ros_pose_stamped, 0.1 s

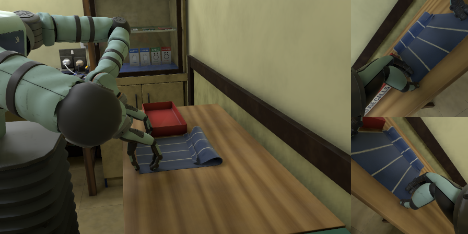R 408 -94 812, 1 0 -100, 100 0 1, 24, tips 12 20 104, 18 57 105, 3 57 105. L 401 92 813, 1 0 -100, -100 0 -1, 24, tips 12 -21 105, 18 -57 105, 3 -57 105. Base. Camera 389 -828 1191, 13 94 -32, 99 -15 -3
right_pose: {position: {x: 0.4080, y: -0.0941, z: 0.8124}, orientation: {x: 0.707, y: 0.707, z: 0.006, w: 0.004}}
right_gripper: {position: 0.0242}
right_thumb: {thumb_x: 0.0122, thumb_y: 0.0204, thumb_z: 0.1044}
right_index: {index_x: 0.0177, index_y: 0.0572, index_z: 0.1052}
right_middle: {middle_x: 0.0033, middle_y: 0.0572, middle_z: 0.1049}
left_pose: {position: {x: 0.4008, y: 0.0919, z: 0.8126}, orientation: {x: -0.708, y: 0.706, z: -0.005, w: 0.004}}
left_gripper: {position: 0.0237}
left_thumb: {thumb_x: 0.0123, thumb_y: -0.0205, thumb_z: 0.1047}
left_index: {index_x: 0.0176, index_y: -0.0567, index_z: 0.1053}
left_middle: {middle_x: 0.0033, middle_y: -0.0569, middle_z: 0.1051}
base: {forward: 0.0000, left: 0.0000, turn_left: 0.000}

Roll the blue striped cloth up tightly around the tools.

right_pose: {position: {x: 0.4114, y: -0.0945, z: 0.8095}, orientation: {x: 0.707, y: 0.707, z: 0.006, w: 0.005}}
right_gripper: {position: 0.0056}
right_thumb: {thumb_x: 0.0125, thumb_y: 0.0251, thumb_z: 0.1042}
right_index: {index_x: 0.0177, index_y: 0.0523, index_z: 0.1052}
right_middle: {middle_x: 0.0033, middle_y: 0.0540, middle_z: 0.1049}
left_pose: {position: {x: 0.4045, y: 0.0924, z: 0.8098}, orientation: {x: -0.708, y: 0.706, z: -0.005, w: 0.005}}
left_gripper: {position: 0.0130}
left_thumb: {thumb_x: 0.0125, thumb_y: -0.0271, thumb_z: 0.1044}
left_index: {index_x: 0.0176, index_y: -0.0519, index_z: 0.1053}
left_middle: {middle_x: 0.0033, middle_y: -0.0521, middle_z: 0.1051}
base: {forward: -0.0001, left: 0.0000, turn_left: 0.000}
